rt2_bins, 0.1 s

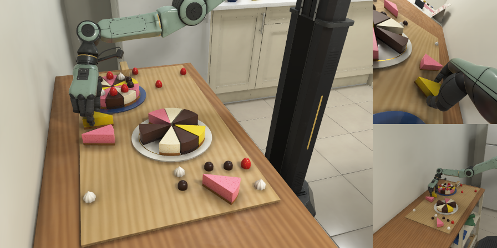R 786 154 43, 0 0 -100, 33 94 0, 23, tips 19 27 148, 20 85 150, 8 53 86, -13 48 76. Base. Camera 753 1066 579, -25 -80 -55, -96 29 1

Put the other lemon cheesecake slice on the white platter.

0 128 128 128 128 128 128 239 128 128 128 128 128 128 128 128 127 128 128 128 128 128 128
